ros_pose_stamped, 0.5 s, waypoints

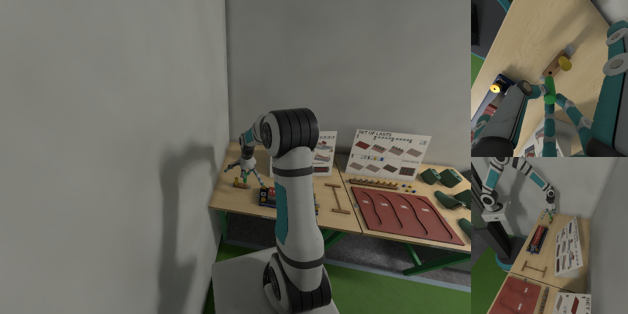R 589 -24 925, 0 0 -100, 79 -62 0, 16, tips 0 -16 146, 112 -36 129, 9 14 147, -9 13 146, -112 -37 129. Base. Camera 23 168 1634, 70 -16 -69, -23 -97 0
pose: {position: {x: 0.5887, y: -0.0241, z: 0.9246}, orientation: {x: 0.899, y: 0.438, z: 0.001, w: 0.001}}
gripper: {position: 0.0158}
thumb: {thumb_x: 0.0000, thumb_y: -0.0159, thumb_z: 0.1462}
index: {index_x: 0.1119, index_y: -0.0359, index_z: 0.1292}
middle: {middle_x: 0.0095, middle_y: 0.0136, middle_z: 0.1471}
ring: {ring_x: -0.0088, ring_y: 0.0125, ring_z: 0.1458}
little: {little_x: -0.1118, little_y: -0.0366, little_z: 0.1291}
base: {forward: 0.0000, left: 0.0000, turn_left: 0.000}

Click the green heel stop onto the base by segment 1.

pose: {position: {x: 0.5234, y: -0.0826, z: 0.9446}, orientation: {x: 0.806, y: 0.593, z: -0.001, w: -0.002}}
gripper: {position: 0.0011}
thumb: {thumb_x: 0.0000, thumb_y: 0.0037, thumb_z: 0.1343}
index: {index_x: 0.1120, index_y: -0.0358, index_z: 0.1291}
middle: {middle_x: -0.0008, middle_y: -0.0043, middle_z: 0.1351}
ring: {ring_x: 0.0010, ring_y: -0.0014, ring_z: 0.1359}
little: {little_x: -0.1118, little_y: -0.0367, little_z: 0.1290}
base: {forward: 0.0001, left: 0.0000, turn_left: 0.000}
